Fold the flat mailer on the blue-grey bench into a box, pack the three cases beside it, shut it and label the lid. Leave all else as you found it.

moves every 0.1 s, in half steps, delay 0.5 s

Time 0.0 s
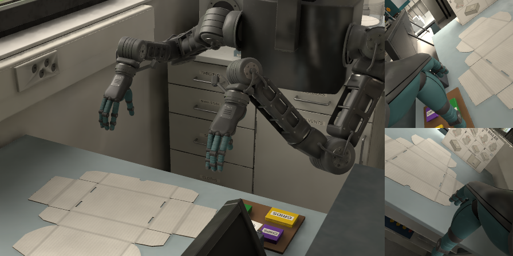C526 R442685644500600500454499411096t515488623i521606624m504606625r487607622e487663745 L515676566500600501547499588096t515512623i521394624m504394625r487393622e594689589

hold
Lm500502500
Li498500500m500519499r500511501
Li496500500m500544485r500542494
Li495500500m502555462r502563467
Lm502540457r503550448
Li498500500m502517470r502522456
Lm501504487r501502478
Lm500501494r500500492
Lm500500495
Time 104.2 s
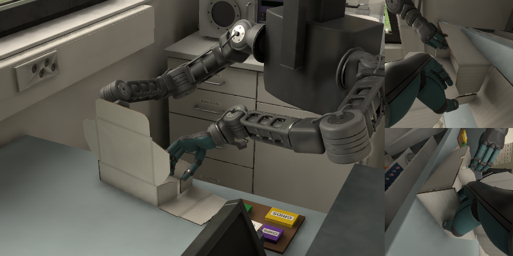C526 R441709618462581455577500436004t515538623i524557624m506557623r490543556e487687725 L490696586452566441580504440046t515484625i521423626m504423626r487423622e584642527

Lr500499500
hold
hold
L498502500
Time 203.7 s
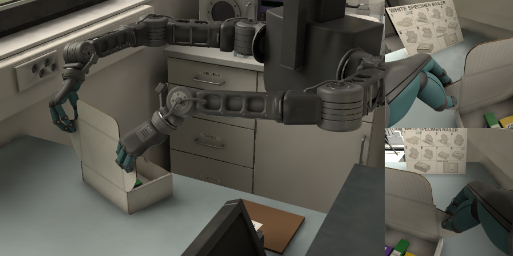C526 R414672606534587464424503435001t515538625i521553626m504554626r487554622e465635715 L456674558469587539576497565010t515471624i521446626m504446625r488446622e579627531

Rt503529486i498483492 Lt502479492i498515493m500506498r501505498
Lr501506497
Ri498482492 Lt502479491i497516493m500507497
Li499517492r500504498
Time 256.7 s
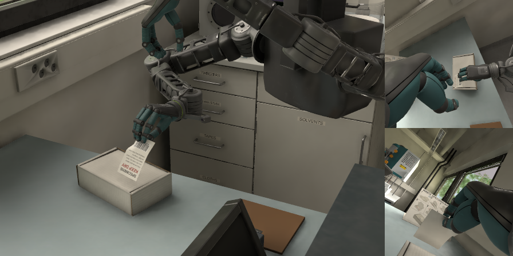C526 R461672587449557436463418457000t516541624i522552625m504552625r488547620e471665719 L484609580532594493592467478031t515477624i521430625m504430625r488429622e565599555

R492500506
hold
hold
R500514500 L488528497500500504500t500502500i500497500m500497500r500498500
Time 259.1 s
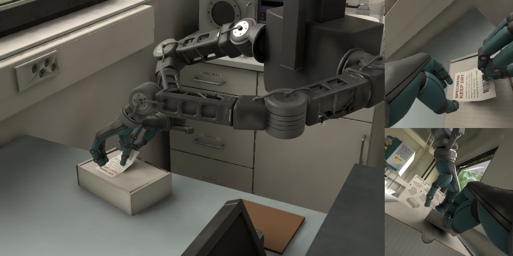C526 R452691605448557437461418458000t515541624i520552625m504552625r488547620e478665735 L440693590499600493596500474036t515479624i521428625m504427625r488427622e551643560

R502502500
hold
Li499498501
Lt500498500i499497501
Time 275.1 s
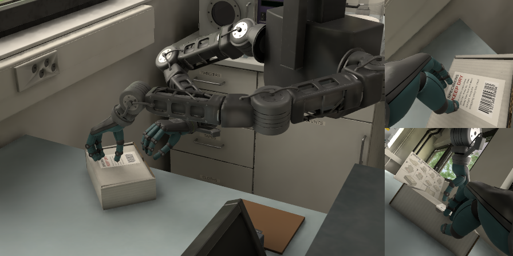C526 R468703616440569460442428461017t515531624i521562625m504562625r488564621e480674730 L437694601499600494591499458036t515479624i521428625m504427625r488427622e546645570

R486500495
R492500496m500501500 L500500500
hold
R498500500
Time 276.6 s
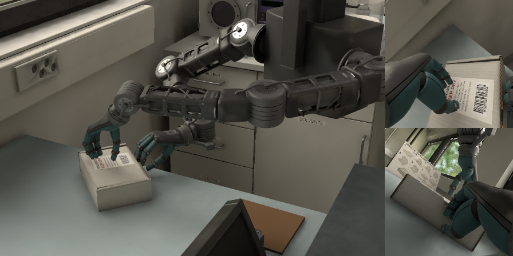C526 R462707612438569463440428465018t515530624i521563625m504563626r488564621e480678725 L435694602499600495587499451036t515479624i521428625m504427625r488427622e544643575

L498520502
L498520502
L498520502
Rm500499500 L500518502
R500502500 Li500498501
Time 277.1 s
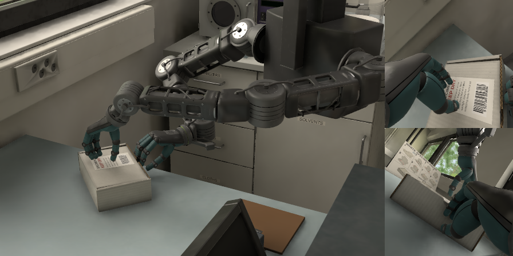C526 R462707612438569463440428465018t515530624i521563625m504564625r488564621e480678725 L435695602499600495587499451036t515479624i521428625m504427625r488427622e544644576

L508514502i500496502
Rm500501500 L512512503
L514512505i500495502m500498501
Rm500502500 L516512507
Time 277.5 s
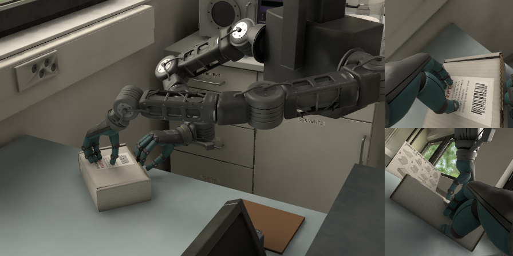C526 R462707612438569463440428465017t515530624i521563625m504563625r488564621e480678725 L434697602498600495587500451034t515479624i521431624m504429625r488427622e544645577

L518512507i501496501m500501500
L518512507m500501500
Rm500502501 L516512507i502499500
L517512509
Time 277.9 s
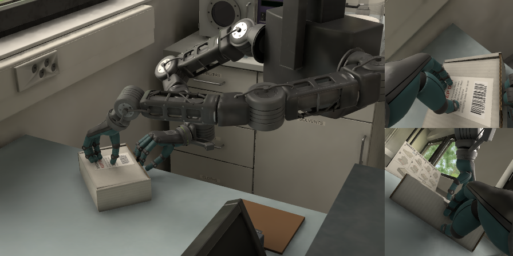C526 R462707612438569463440428465017t515530624i521563625m504562625r488564621e480678725 L435697602497600496587500451037t515479624i520428626m504427626r488427622e545646574

Rm500503501 L516512507498500496500i502501500
L519510509i502503500
L518512507i501504500
L516512505i501505500
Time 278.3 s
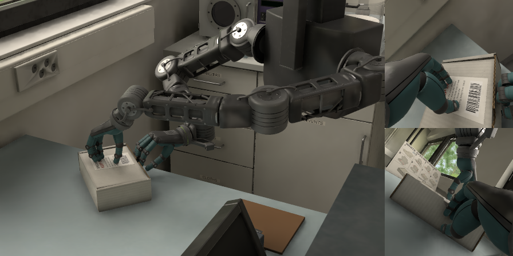C526 R462707612438569463440428465017t515530624i521563625m504562625r488564621e480678725 L438697603497600496587500451038t515479624i520424626m504428626r488427622e546646570

L516510505
L518512505i501506499
Rm499503501 L516512505i500505499
L516510505
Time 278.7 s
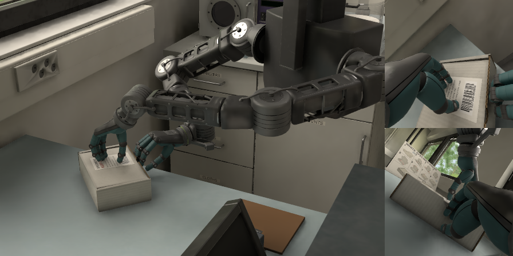C526 R462707612438569463440428465017t515530624i521563625m504563625r488564621e480678725 L440697605497600495587500451038t515479624i521424626m504428626r488427622e547646567

L516510505
L516510503
Rm500503501 L516510503
L514510505i500501500m500500499
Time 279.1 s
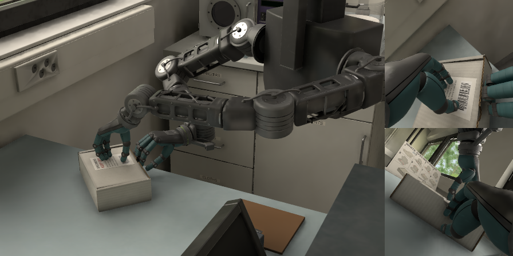C526 R462707612438569463440428465017t515530624i521563625m504563625r488564621e480678725 L442697606498600495587500451036t515479624i522427625m504428626r488427622e549646565

L514510505
L516510505
L514512505i500501500
Lm500500501
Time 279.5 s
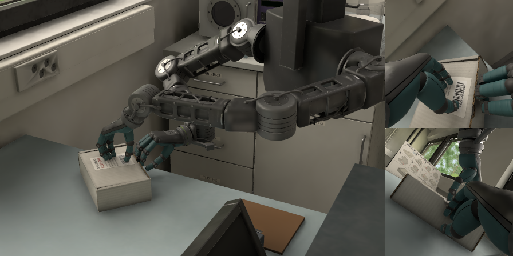C526 R462707612438569463440428465017t515530624i521563625m504563625r488564621e480678725 L445697606498600495587500451036t515479624i521429625m504428626r488427622e550646562

Li500500501
Rm500503501 Li501500501
hold
hold
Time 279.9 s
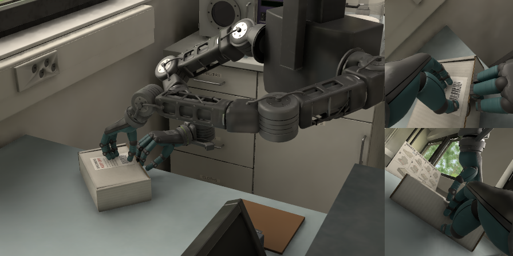C526 R462707612438569463440428465018t515530624i521563625m504563625r488564621e480678725 L447698607498600495587500451036t515479624i521429625m504428625r488427622e551646560

R514500505 L506506502i501499500
R529500510t500499500i500502500m500505501r500502500 L506502502
R537498512m500501500 L504500502i501499500
R537496508t500496500i500504500m500502499r500504500e500502498 L504500502
R530492504m500501499 L512502505i500499500
R526488498t500495500i500505500m500503499r500505500 L521502509
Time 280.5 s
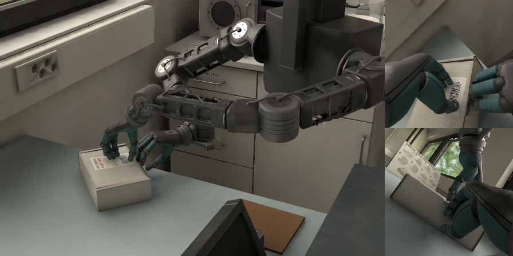C526 R463707612438569463441428465018t515530624i521563625m504565626r488564621e480678725 L447697607498600495587499451036t515479624i521429625m504428626r488427622e551646560

R520490495r500503500 L527502510
R514492495t500495500i500505500m500504500r500505500 L527502510
R508494498 L516502507
hold
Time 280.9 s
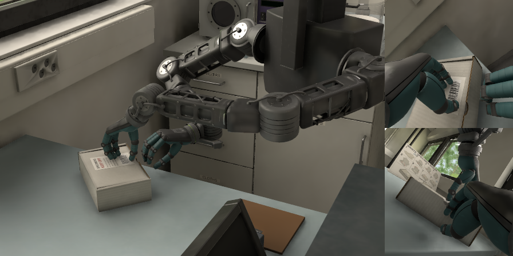C526 R470706614438569463440428465023t515528624i521566625m504567625r488567621e481679725 L448697608499600495587498451036t515479624i522428625m504428626r488427622e551646559

hold
Rt500497500i500503500m500503500r500502500 L500500500t500503500i499498500m500497500r500497500
L502486500
Rr500502500 L502472500t500505500i499494500m500494500r500495500
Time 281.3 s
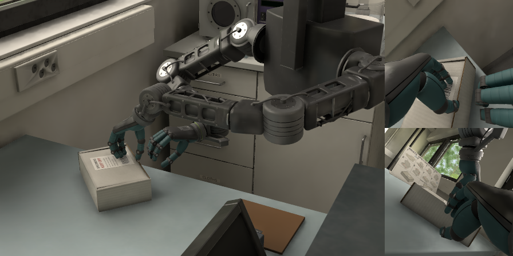C526 R473704613438569463440428465033t515523624i521571625m504571625r488572621e481680724 L453697610499600495587498451037t515479624i521427625m504428626r488427622e553646556

L502460492t500506500i500494500m500494500r500494500
L505456482
L510458473t500508500i501493500m500493500r500492500e513478479
R500500498 L512464471e517480477
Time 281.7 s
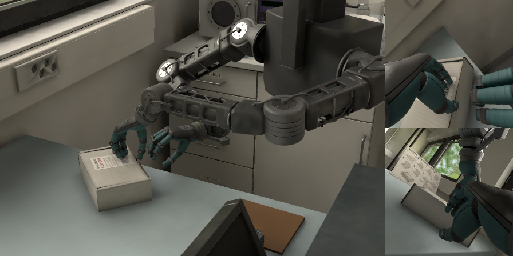C526 R473704613438569463440428465039t515520624i521574625m504574625r488574621e481680724 L453697610499600495587498451039t515480624i521426625m504426626r488426622e553646556

L507478482i500496500e511486485
hold
hold
hold
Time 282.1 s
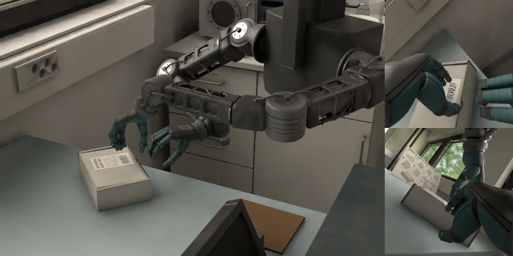C526 R473704613438569463440428465041t514519624i521575625m504575625r488576621e481680724 L454689607499600495587498451052t515486625i521420625m504420626r488419622e555642553

L500498500
R500492500e500490500 L500492500e500492500
R500480500e500478500 L500480500e500480500
R500464500e500464500 L500466500e500466500
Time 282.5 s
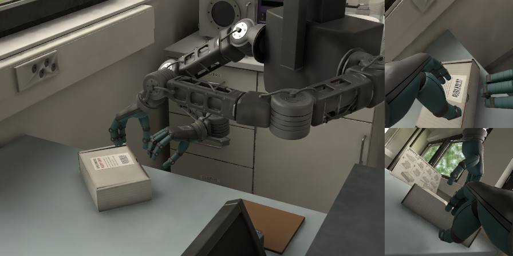C526 R473704613438569463440428465041t514519624i521575625m504575625r488576621e481680723 L455685604499600495587498451062t515492625i521415625m504415626r488414622e556640551

R498454500e500456500 L500454500e500456500
R500444500e498452500 L500444500e500450500
R500450500e500456500 L500450500e500454500
R500454500e500458500 L500454500e500456500
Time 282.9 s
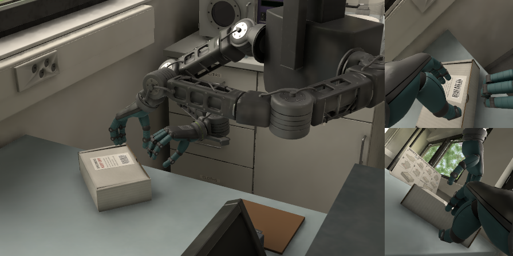C526 R473703613438569463440428465041t514519624i521575625m504575625r488576621e481678723 L455684604499600495587498451062t515492625i521415625m504415626r488414622e556638551

R500460500e500458500 L500460500e500460500
R500458500e500458500 L500458500e500458500
R500458500e500458500 L500460500e500458500
R500460500e500458500 L500460500e500458500
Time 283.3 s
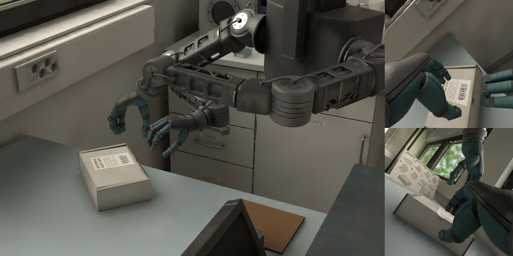C526 R473692613438569463440428465041t514519624i521575625m504575625r488576621e481668724 L455673604499600495587498451062t515492625i521415625m504415626r488414622e556628551

R500460500e500458500 L500460500e500458500
R500464500e500460500 L500464500e500460500
R500474500e502464500 L500474500e500468500
Le500484500
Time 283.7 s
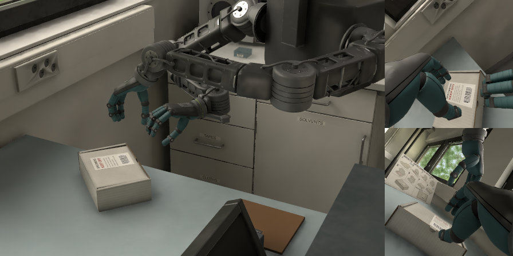C526 R473683613438569463440428465041t514519624i521575625m504575625r488576621e480659724 L455664604499600495587498451062t515492625i521415625m504415626r488414622e556619551

L500498500
hold
hold
hold
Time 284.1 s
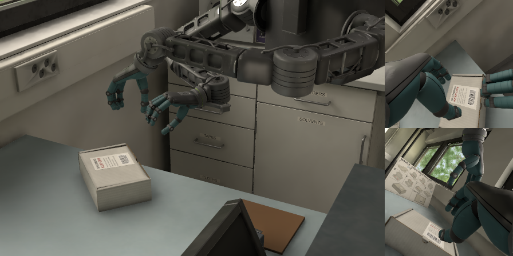C526 R473675613438569463440428465041t514519624i521575625m504575625r488576621e481651723 L455656604499600495587498451062t515492625i521415625m504415626r488414622e556611551

R500498500
hold
hold
hold
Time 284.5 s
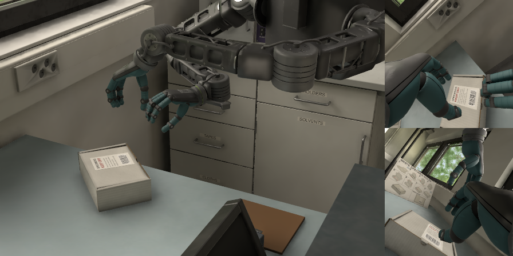C526 R473674613438569463440428465041t514519624i521575625m504575625r488576621e481650723 L455655604499600495587498451062t515492625i521415625m504415626r488414622e556610551

hold
hold
hold
hold
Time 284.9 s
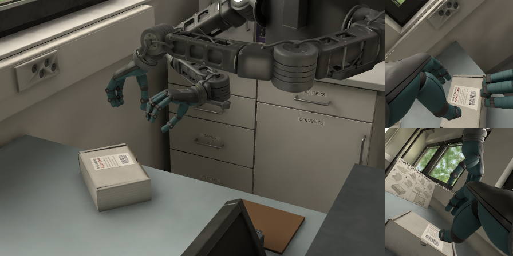C526 R473674613438569463440428465041t514519624i521575625m504575625r488576621e481650723 L455655604499600495587498451062t515492625i521415625m504415626r488414622e556610551

hold
hold
hold
hold
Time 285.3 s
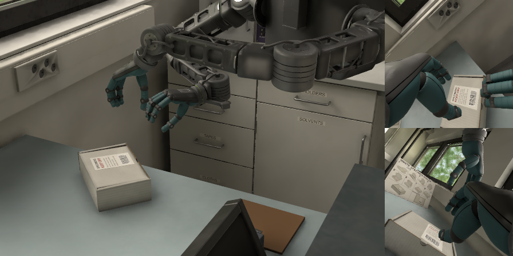C526 R473674613438569463440428465041t514519624i521575625m504575625r488576621e481650723 L455655604499600495587498451062t515492625i521415625m504415626r488414622e556610551

done
